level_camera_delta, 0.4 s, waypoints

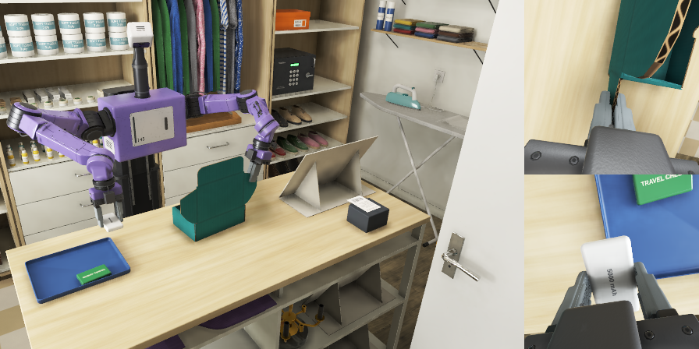R -485 799 1254, 7 99 -10, -81 0 -59, 55. L -14 737 1486, -25 95 -17, -66 -3 75, 7. Base. Camera 923, 2 44 90, 100 -4 0

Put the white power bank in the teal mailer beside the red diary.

R632500588500497500486 L501500500500500500498 B500500500
